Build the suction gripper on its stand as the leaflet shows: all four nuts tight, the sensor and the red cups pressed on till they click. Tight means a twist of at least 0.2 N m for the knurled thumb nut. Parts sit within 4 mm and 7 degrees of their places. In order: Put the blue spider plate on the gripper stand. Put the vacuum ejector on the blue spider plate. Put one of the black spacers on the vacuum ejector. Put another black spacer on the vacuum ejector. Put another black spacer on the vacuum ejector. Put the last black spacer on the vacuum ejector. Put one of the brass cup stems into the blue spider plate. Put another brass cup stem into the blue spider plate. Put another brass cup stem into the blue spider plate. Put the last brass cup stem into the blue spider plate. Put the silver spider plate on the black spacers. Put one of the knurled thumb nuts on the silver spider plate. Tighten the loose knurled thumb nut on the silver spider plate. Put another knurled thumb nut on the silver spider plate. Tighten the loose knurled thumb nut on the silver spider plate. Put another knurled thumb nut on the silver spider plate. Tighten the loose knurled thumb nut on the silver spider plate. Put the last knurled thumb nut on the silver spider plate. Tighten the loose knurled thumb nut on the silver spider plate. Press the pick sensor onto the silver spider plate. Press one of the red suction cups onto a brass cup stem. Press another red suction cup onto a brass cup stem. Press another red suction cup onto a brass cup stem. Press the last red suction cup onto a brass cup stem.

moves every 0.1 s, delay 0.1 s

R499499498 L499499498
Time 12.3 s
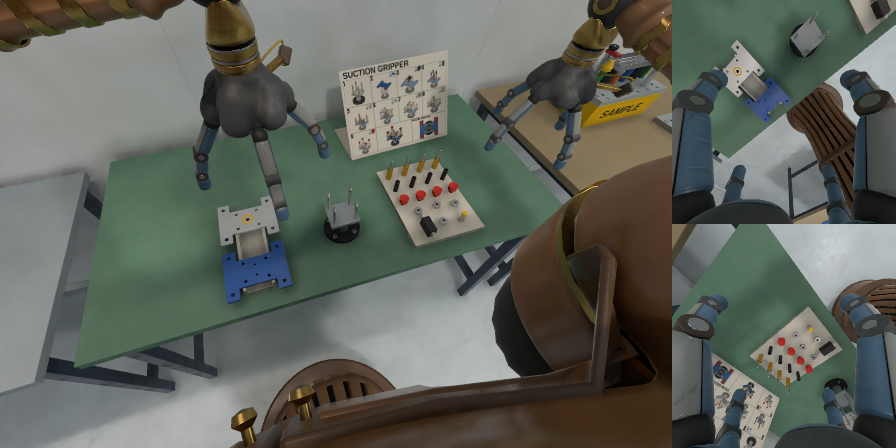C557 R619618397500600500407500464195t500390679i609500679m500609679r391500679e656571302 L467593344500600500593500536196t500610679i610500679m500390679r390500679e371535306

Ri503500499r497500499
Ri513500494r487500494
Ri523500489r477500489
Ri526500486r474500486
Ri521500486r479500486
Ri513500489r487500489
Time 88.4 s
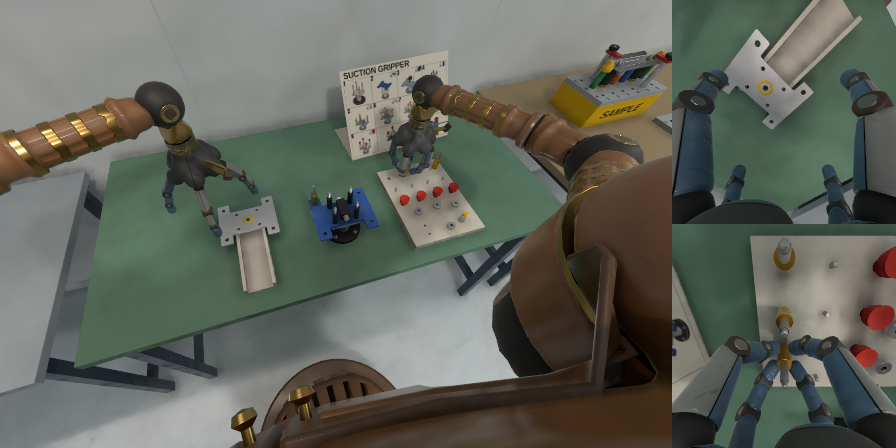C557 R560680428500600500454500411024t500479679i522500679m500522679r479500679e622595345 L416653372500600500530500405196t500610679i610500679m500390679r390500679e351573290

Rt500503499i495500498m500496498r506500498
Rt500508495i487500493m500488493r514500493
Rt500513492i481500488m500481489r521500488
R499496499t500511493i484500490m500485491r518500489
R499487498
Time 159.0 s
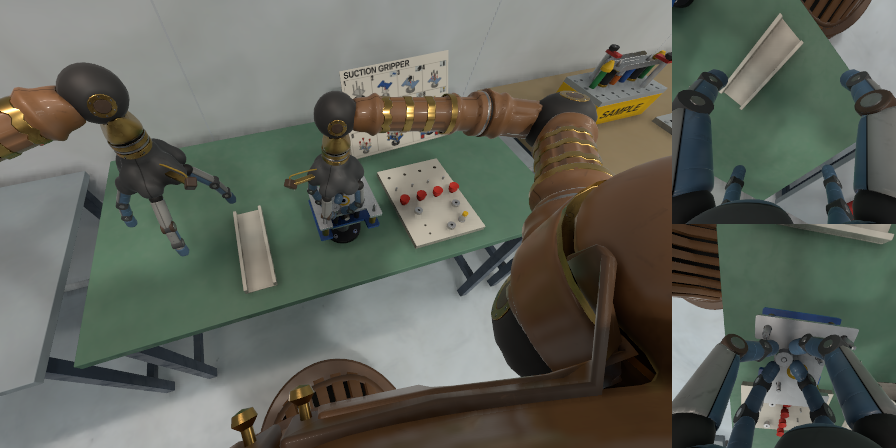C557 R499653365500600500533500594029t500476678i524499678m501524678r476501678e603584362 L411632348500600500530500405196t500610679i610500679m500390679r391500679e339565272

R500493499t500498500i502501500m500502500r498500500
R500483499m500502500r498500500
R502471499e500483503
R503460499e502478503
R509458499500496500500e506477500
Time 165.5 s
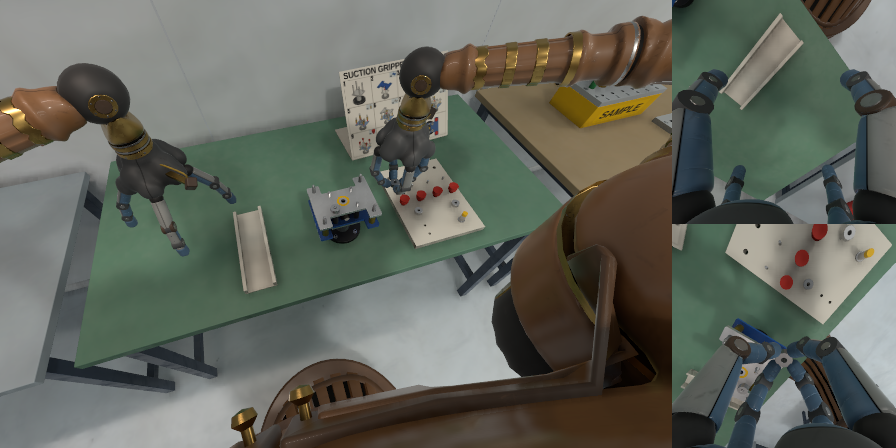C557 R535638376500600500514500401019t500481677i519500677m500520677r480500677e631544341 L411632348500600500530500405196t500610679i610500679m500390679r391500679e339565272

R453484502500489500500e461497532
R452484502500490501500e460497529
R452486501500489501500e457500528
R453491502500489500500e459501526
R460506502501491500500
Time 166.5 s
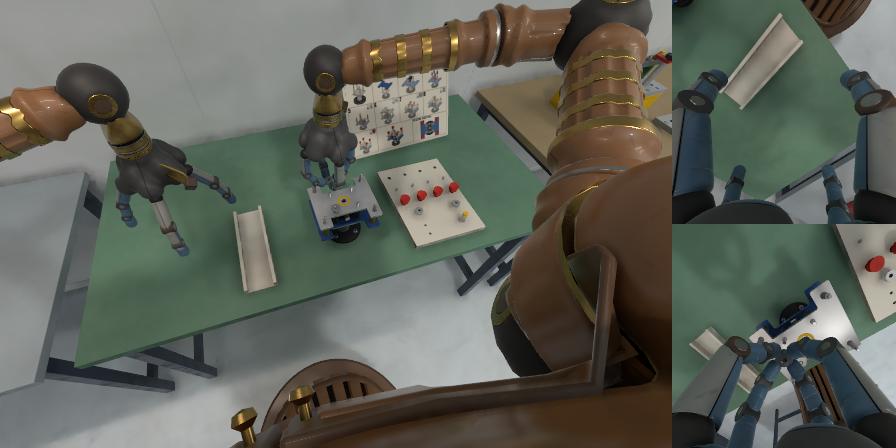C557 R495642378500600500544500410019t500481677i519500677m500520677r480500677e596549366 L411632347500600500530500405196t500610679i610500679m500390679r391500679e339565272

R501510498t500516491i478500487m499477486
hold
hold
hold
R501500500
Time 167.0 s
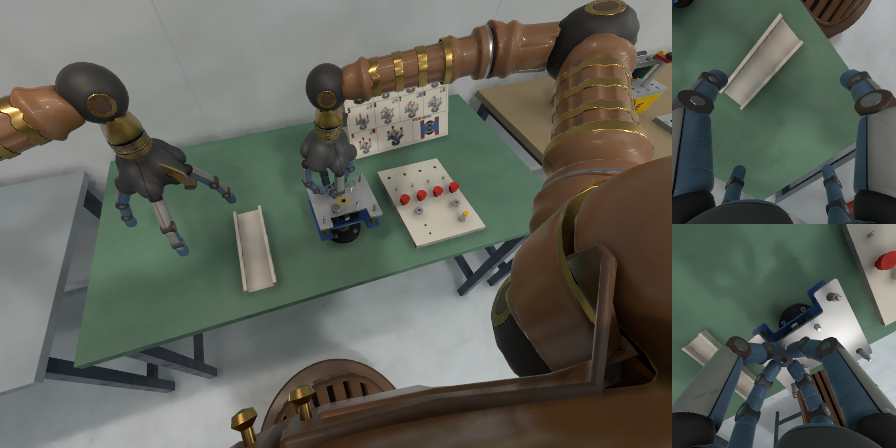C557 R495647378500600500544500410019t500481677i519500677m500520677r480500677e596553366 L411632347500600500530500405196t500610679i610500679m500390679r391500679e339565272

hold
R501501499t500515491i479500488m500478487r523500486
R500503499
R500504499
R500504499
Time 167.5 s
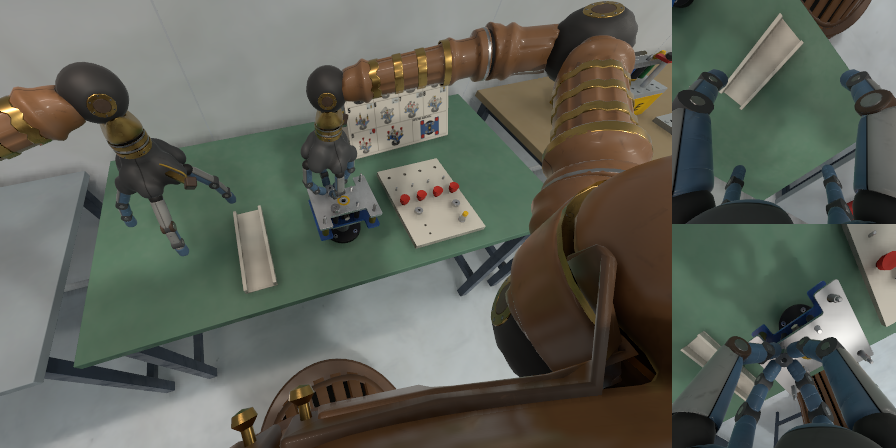C557 R495649379500600500544500410019t500481677i519500677m501520677r480500677e596553366 L411632347500600500530500405196t500610679i610500679m500390679r391500679e339565272

R500503499
R500503499t500510495i487500493m499486493r515500492
R500503499t500509495
R500504499
R500503499r515500492
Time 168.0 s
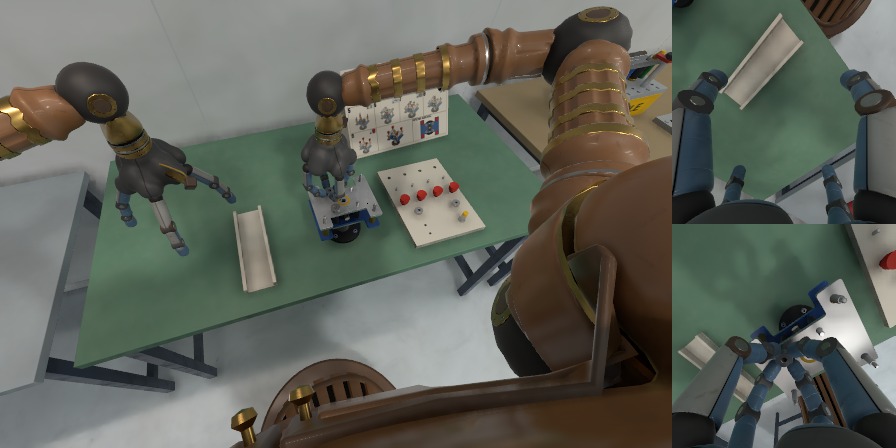C557 R495651379500600500544500410020t500481677i519500677m500520677r480500677e596555367 L411632347500600500530500405196t500610679i610500679m500390679r391500679e339565272

hold
Rt500511494i485500492m499484491r516500491
Rt500509495i488500493m499486492r514500492
hold
Rt500504498i494500497m500493497r507500497
Rt500501500i499500500m500500501r500500501
Rt500499500i501500500m500501500r499500500
Rt500499500i501500500m500501500r499500500
Rt500498499i502500499m500502499r498500499
hold
Rt500498500
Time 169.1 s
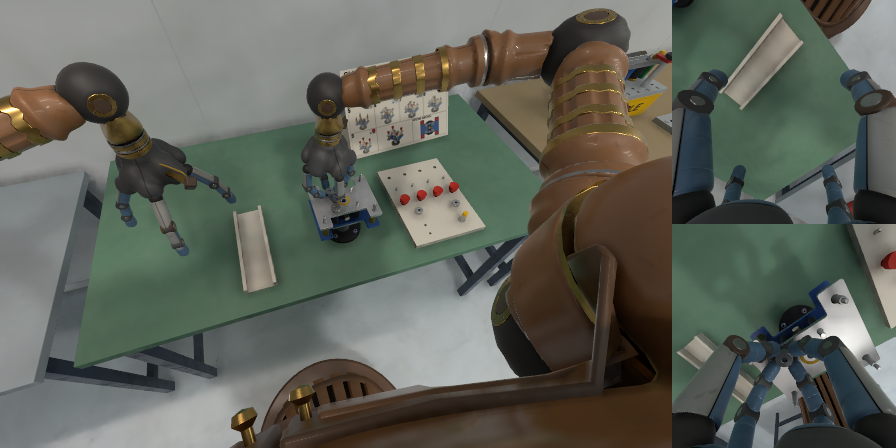C557 R495652379500600500544500410025t500478677i522500677m501523678r478500678e596556367 L411632348500600500530500405196t500610679i610500679m500390679r391500679e339565272

Rr499500500
R501498499t500498501i502500501m500502501r498500501
R501494499t500497501i502500502r497500501
R500491499t500503501i499500502m499498501r502500501
R500489498t500503501e496493501
R500491498500490499500t500504500i496500500m500496500r504500500e498494501
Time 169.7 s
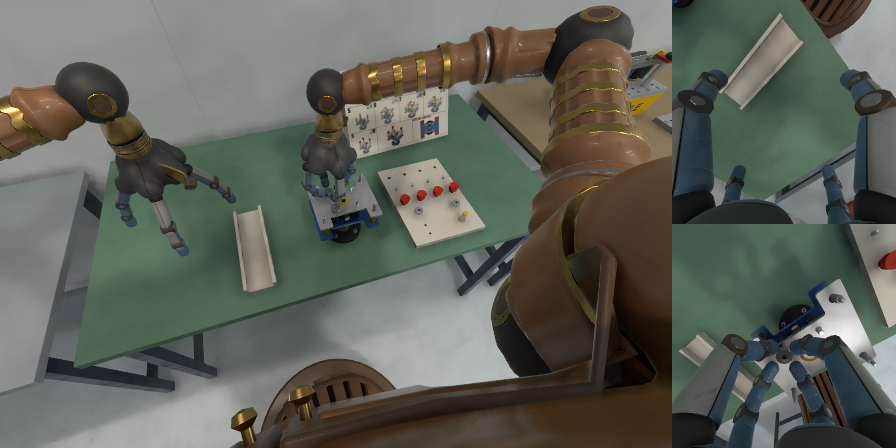C557 R495650379500600500544500410027t500477679i524500679m500524679r476500679e596555367 L411632347500600500530500405196t500610679i610500679m500390679r391500679e339565272

R500495499500472499500t500501500i499500500m500499500r501500500e498497501
R501499499500460500500t500506497i490500496m500491496r509500496e497502501
R501499499500457500500t500502500i498500500m500498500r501500500
R501500499500467500500t500504498i494500497m500494497r506500497
R500500499500485500500t500509495i486500492m500486492r514500492
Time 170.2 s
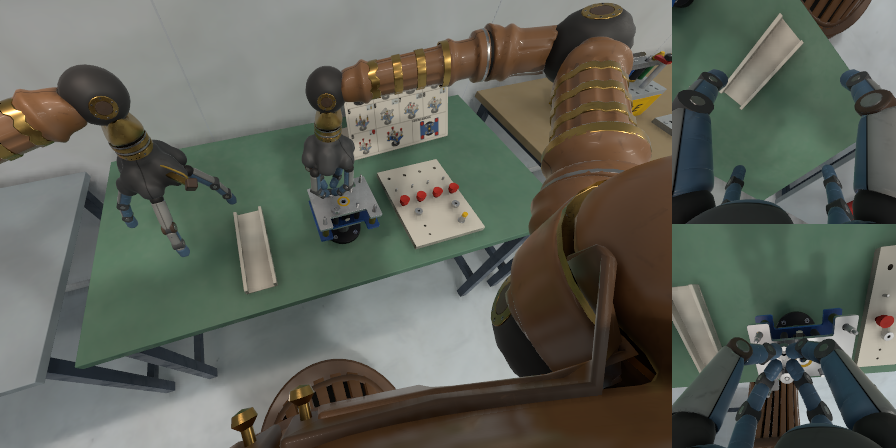C557 R495649378500600500587500451016t500482678i517500677m500518677r482500677e596554367 L411633347500600500530500405196t500610679i610500679m500390679r391500679e339566272

R500501499t500499500i500499500m500500501r499500500
R500506499500500500500t500503499i495500498m500496498r504500498e498501501
R500507499500511500500t500497502i503500502m500504502r496500503
R500505499500530500500t500503498i496501498m500497498r504500498
R500504499500543500500t500506497i492501496m500492496r508500496e497506502
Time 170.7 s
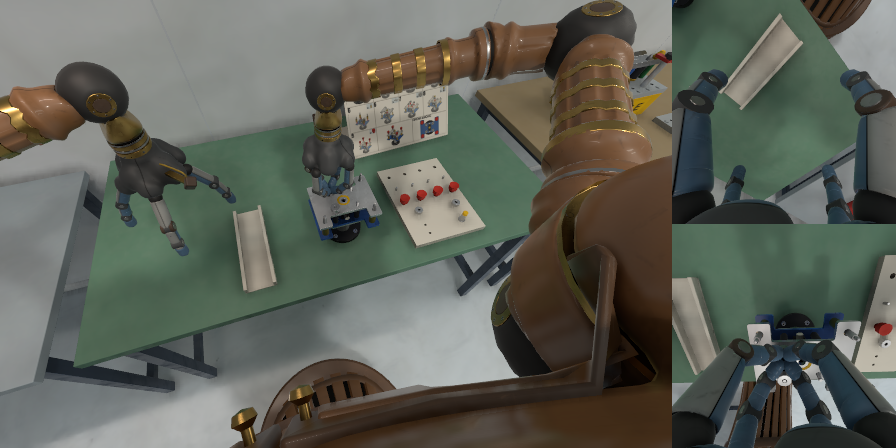C556 R495649379500600500584500446007t500486676i512499675m500513674r487500674e595553367 L411631348500600500530500405196t500610679i610500679m500390679r391500679e339565272

R500504499500547500500t500505497m500493496r507500496e497504502
R500504499500547501500m500493497e498504501
R500504498500547501500i494501497m500494497e498506501
R500504499500548500500t500494503i507501504m500507504r492500504e499504501
R500504499500548500500t500498502i502501502m500502502r498500502e499503501
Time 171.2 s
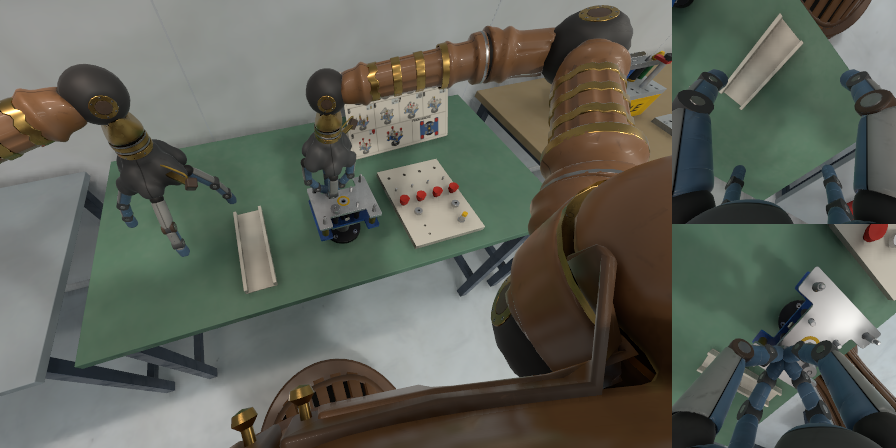C556 R495650379500600500512500401004t500487675i510499674m500511674r489500674e596555367 L411632348500600500530500405196t500610679i610500679m500390679r391500679e339566272

R500504499500547500500t500502499i497501499m500497499r503500499e499505501
R500504499500547500500t500506497i493501497m499494497r507500497e497506502
R500504499500547500500i494501497r505500497e497506502
R500504499500547501500t500503498i496501498m499496498r503500498e498504501
R500504499500548501500t500502499i497501499m499498499r502500499e498507501
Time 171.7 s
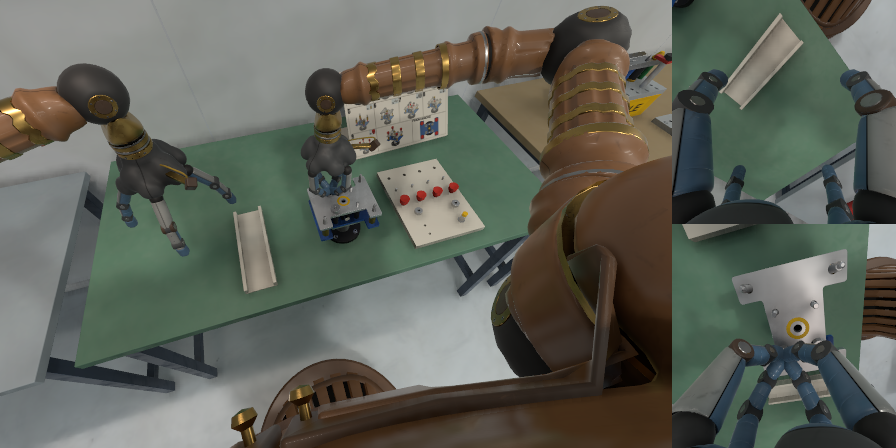C556 R495650379500600500430500429005t500487676i510499674m501511674r490500674e595555367 L411632348500600500530500405196t500610679i610500679m500390679r391500679e339565272

R500504499500548500500i498501500r501500500e499506501
R500504499500547500500e499504501
R500504499500547500500e500505501
R500504499500547500500m500498500e498506502
R500504499500547501500t500501500i499501500m500499500e499506501
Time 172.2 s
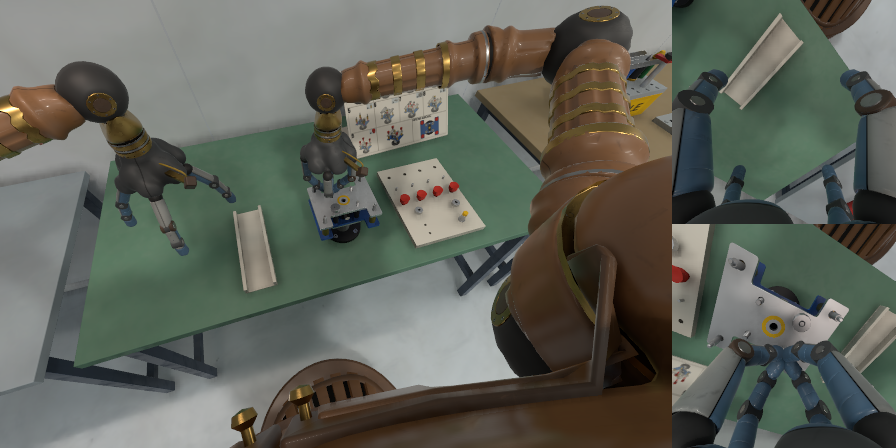C556 R495649379500600500401500511005t500486676i510499674m500512674r489500674e596555367 L411632348500600500530500405196t500610679i610500679m500390679r391500679e339565272

R500504499500547501500e498507501
R501504499500548500500t500501500i500501500m500500501r500501500e498505501
R500504499500548500500i501501501m500501501r499500501e499504501
R500504499500547501500t500499501i502501502m499502502r498500502e498506501
R501504499500547501500i503501502m500503502r497500502e498507501
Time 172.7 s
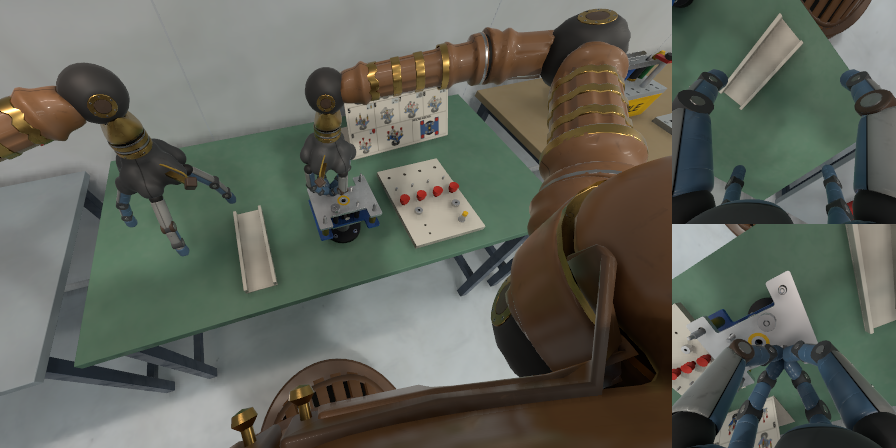C556 R495649379500600500447500585005t500486676i511499674m500511674r489500674e596556367 L411632348500600500530500405196t500610679i610500679m500390679r391500679e339565272

R501505499500547500500t500498501m500503502e499506501
R501505499500548500500i504501502m500504502r496500502e498508501
R501505499500548500500t500497502i505501503m499505503r495500503e499507501
R501505499500547501500e498506501
R501505499500547501500r495500503e498506501
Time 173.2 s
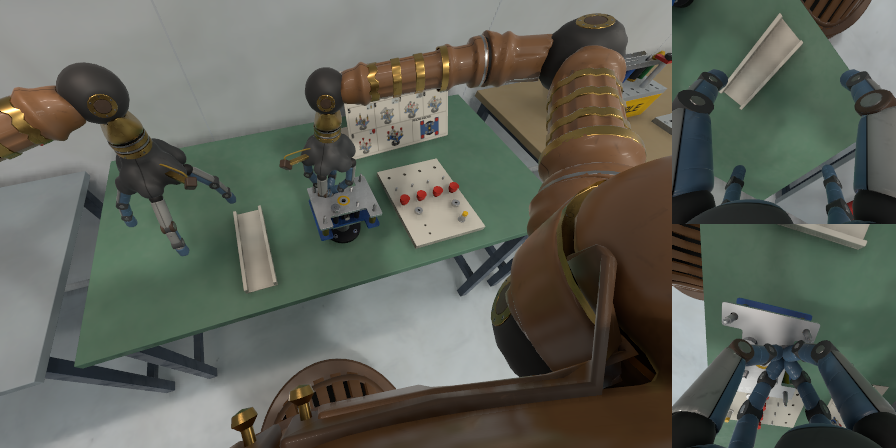C556 R495650379500600500533499594007t500486677i511499675m500512675r488500675e596557367 L411632348500600500530500405196t500610679i610500679m500390679r391500679e339566272

R501505499500547500500t500497501i505501503m500505503e499507501
R501505499500547500500i506501503r494500503e498507501
R501503499500537500500m500506503e498505501
R501498499500518500500m499505503
R501497499500494500500t500501500i503501502m499503502r497500502
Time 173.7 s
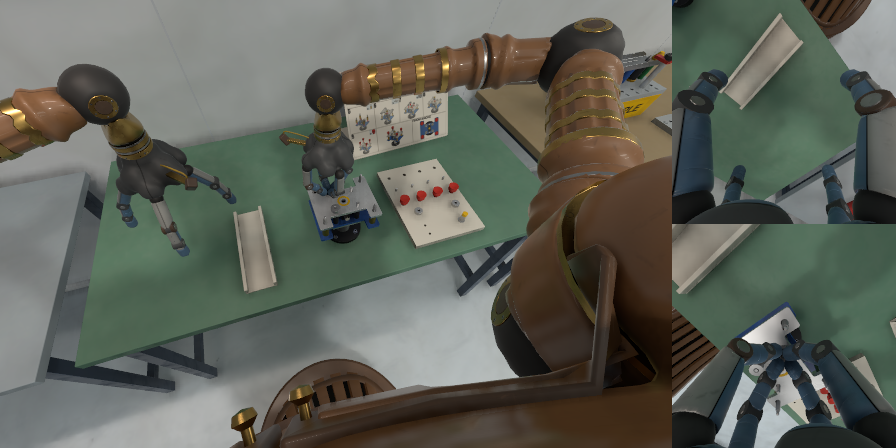C557 R495650379501600500589499545012t500483678i513499676m501514676r487500676e596559367 L411632348500600500530500405196t500610679i610500679m500390679r391500679e339566272

R501498498500471501500t500499501i505501503m499505503r495500503e498499500
R501498498500459500500m500503502r495500503
R501498499500473500500i502500501m500502501r497500502
R500499499500491500500
R500500499r501500499
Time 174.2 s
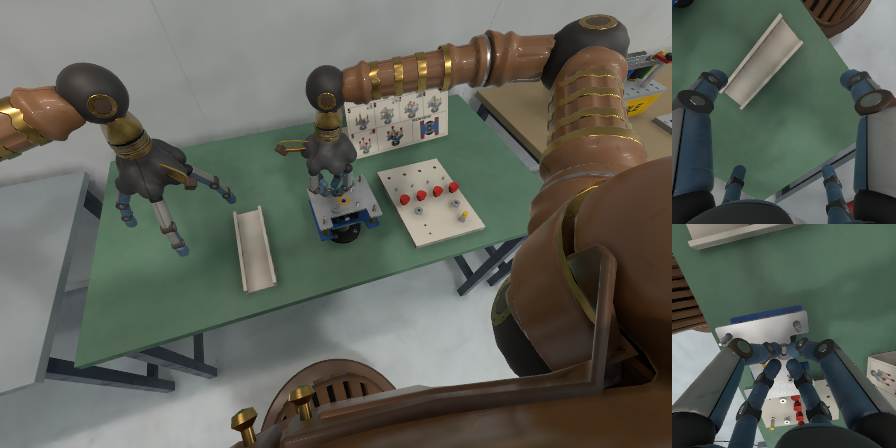C557 R495648379500600500561500579017t500482679i519500679m500519679r480500680e597557366 L411632347500600500530500405196t500610679i610500679m500390679r391500679e339565272

hold
R500499499500500500500
R500499499500496500500
R500499499500491500500
R501500499500487500500
R501500499500485500500
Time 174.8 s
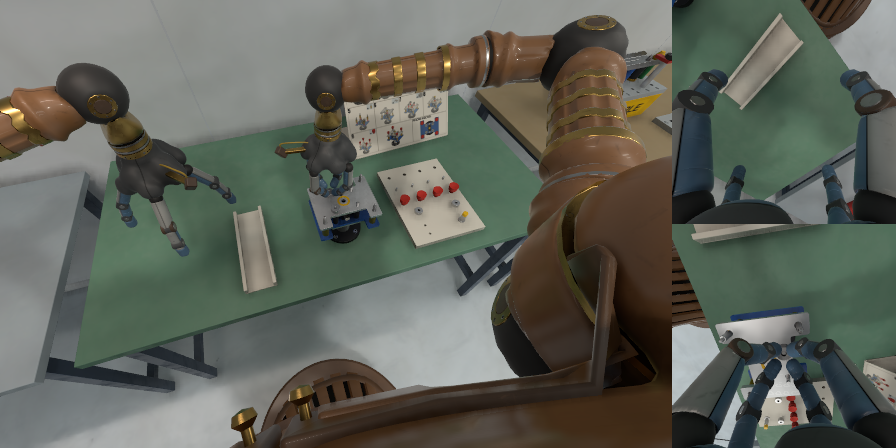C557 R495648379500600500555500583017t500482679i518500679m500519679r482500678e596558367 L411632347500600500530500405196t500610679i610500679m500390679r391500679e339565272

R500499499500484500500
R500499499500483500500e498499501
R500499499500485500500
R500499499500488500500
R500499499500479500500
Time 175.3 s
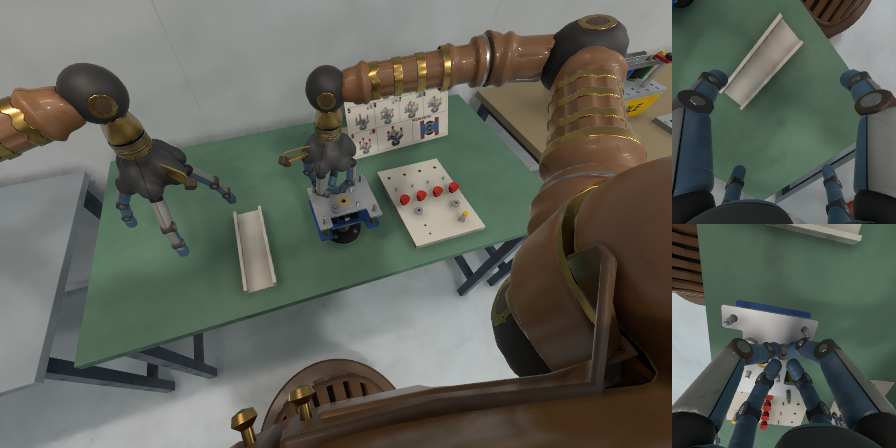C557 R495648379500600500528500596017t500482679i518500679m500519679r482500678e597557367 L411632347500600500530500405196t500610679i610500679m500390679r391500679e339565272

R500500499500464500500e498499501
R500500499500456500500
R500499499500454500500e498499501
R501499499500454500500
R501499499501454500500e497500501
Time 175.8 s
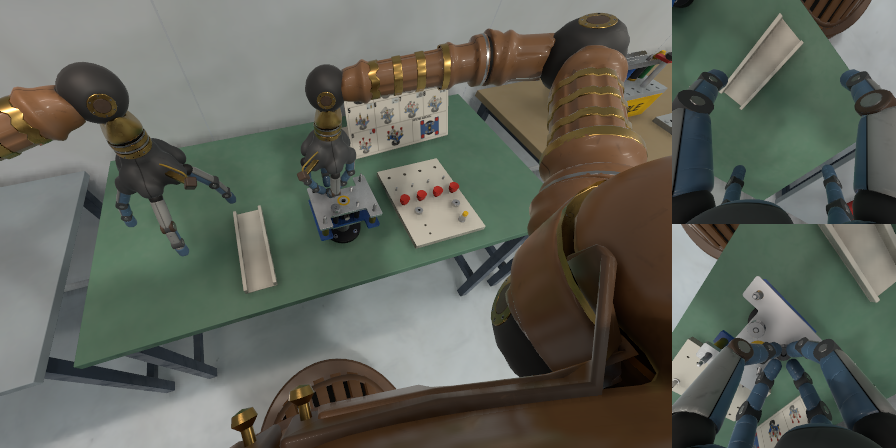C557 R495648379500600500462500593017t500482679i518500679m500519679r482500678e596557366 L411632347500600500530500405196t500610679i610500679m500390679r391500679e339565272

R500500499500454500500
R500499499500453500500e498499501
R500499499500453500500
R500499499501454500500
R500500498501454500500e498502501
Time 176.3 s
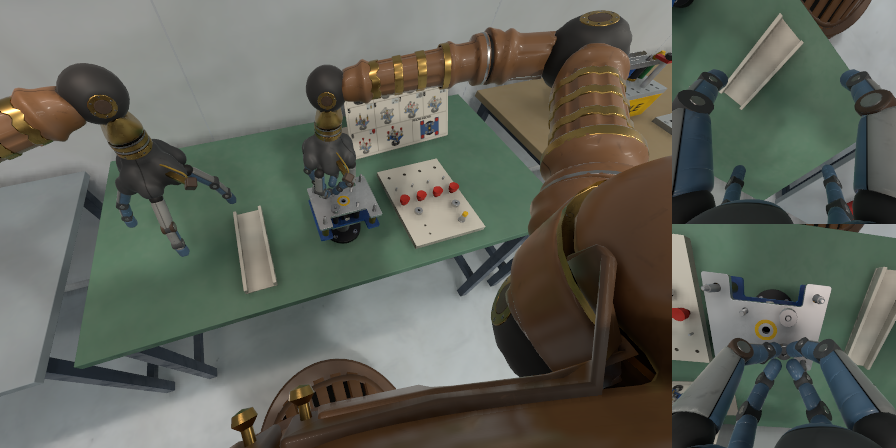C557 R495648379500600500404500528017t500482679i518500679m500519679r482500678e597556366 L411632347500600500530500405196t500610679i610500679m500390679r391500679e339565272

R501499499500454499500
R501499499500454499500e495498502
R500500499500454500500
R500499499500454500500e497499501
R500499499500453500500
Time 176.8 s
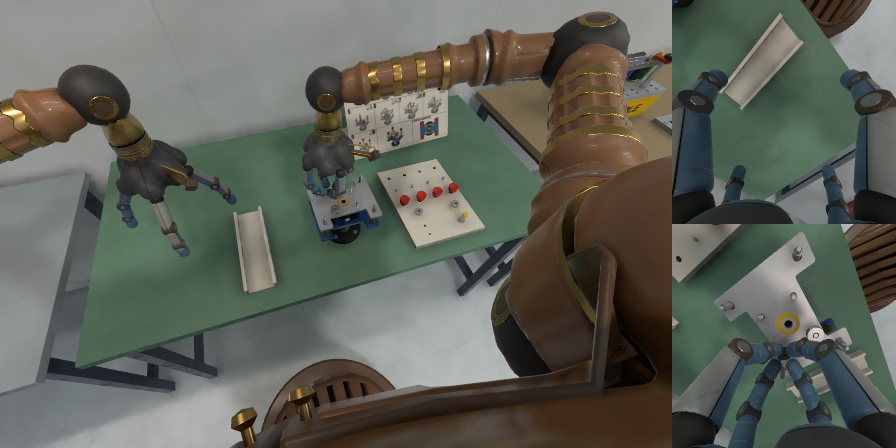C557 R495649379500600500418500443017t500482679i518500679m500519679r482500678e596557367 L411633347500600500530500405196t500610679i610500679m500390679r391500679e339566272

R500499499501453500500e497500501
R501500499501454500500
R501499498500454500500e497501501
R500499498500454500500
R500499499500454500500e498501501
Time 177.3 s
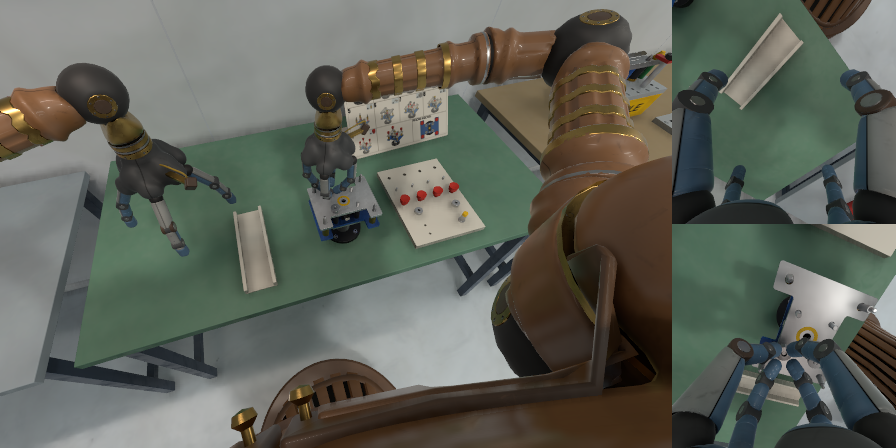C557 R495648378500600500494500400017t500482679i518500679m500519679r482500678e596556367 L411632347500600500530500405196t500610679i610500679m500390679r391500679e339565272

R500500499500454500500
R500499499500454500500e498500501
R501499499500453500500
R501499499500454500500e497499501
R500500499500468500500
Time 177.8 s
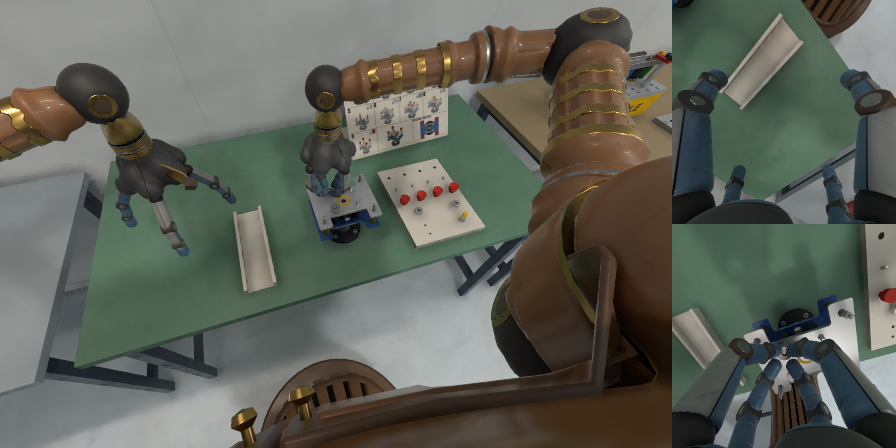C557 R495648378500600500574500433017t500482679i518500679m500519679r482500678e596555367 L411632347500600500530500405196t500610679i610500679m500390679r391500679e339565272

R500499499500487500500
hold
hold
R500504499
R500508499501504501500
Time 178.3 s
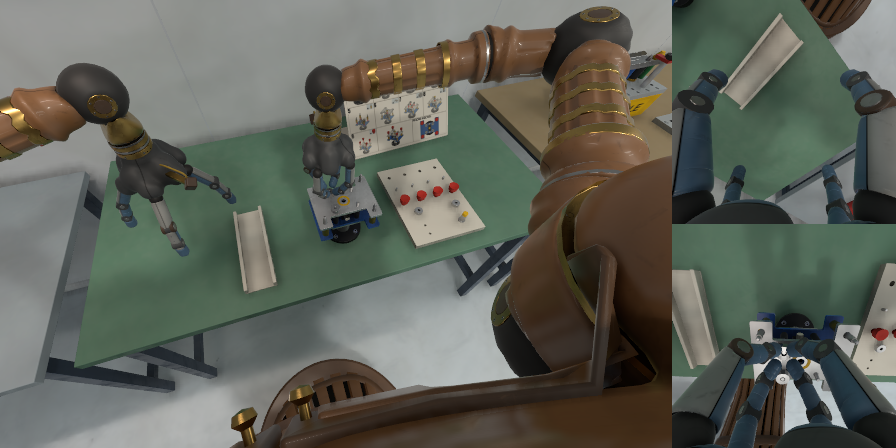C557 R495648378500600500590500457017t500482679i518500679m500519679r482500678e596555367 L411632347500600500530500405196t500610679i610500679m500390679r391500679e339565272

R500506499501520501500
R501503499500538500500t500499500e499504501
R501503499499546500500
R500503499500547500500r499499501e499504501
R500503499500547500500
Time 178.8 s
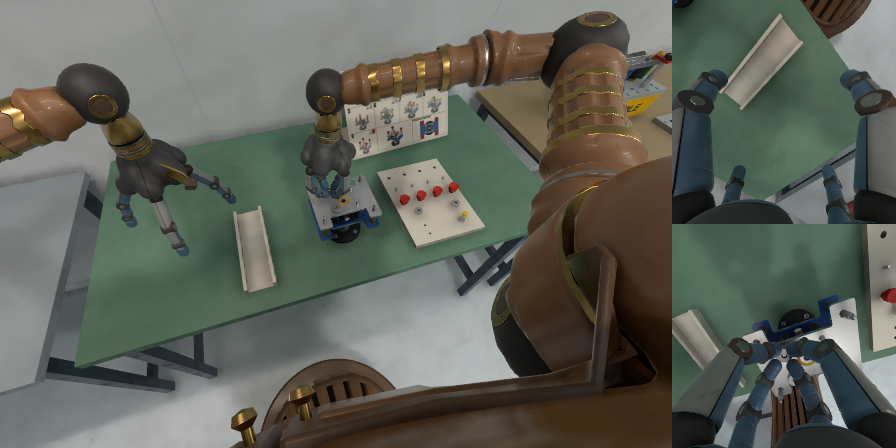C556 R495650379500600500561500420018t500481678i518499679m500519679r482500678e596557367 L411632348500600500530500405196t500610679i610500679m500390679r391500679e339565272

R500503499500547500500i501501501e497505502
R501503499500548501500t500500501
R501503499500548501500e500505500
R501503499499547500500
R500503499499547500500r501500500e498503501
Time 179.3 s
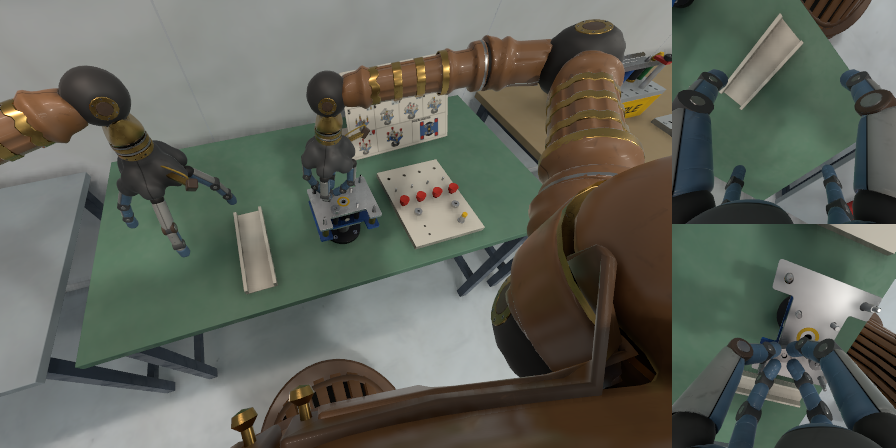C556 R495650379499600501475501403018t500481679i519499679m500519679r480500679e597558367 L411632348500600500530500405196t500610679i610500679m500390679r391500679e339566272

R500503499500547500500
R500503498500547500500
R500503499500547500500e500507501
R500503499500547501500i500502500
R500503499500547501500t500500499e498505501
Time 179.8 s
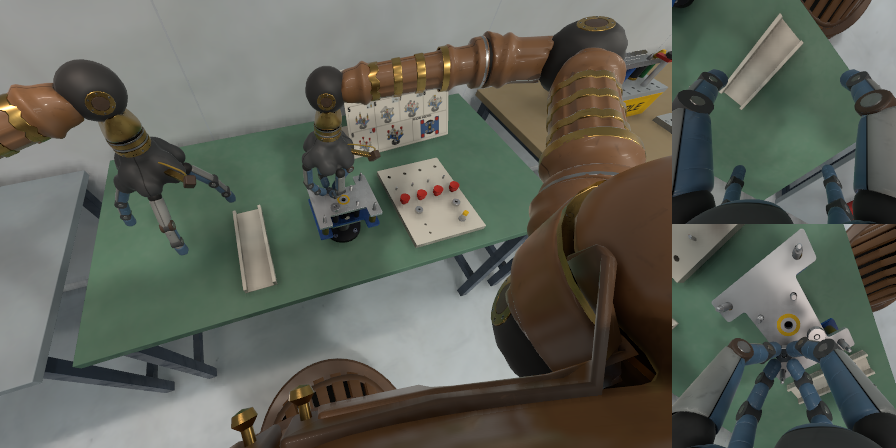C557 R495649379500600500409500459018t500481679i519499679m500519679r481500679e596558367 L411631348500600500530500405196t500610679i610500679m500390679r391500679e339565272

R500503499499547500500
R500504499499547500500m499499500r501500499e499506501
R500503499500548501500m499499501e499506501
R500503499500548500500
R501503499500547500500t500501500r502501499e497507501
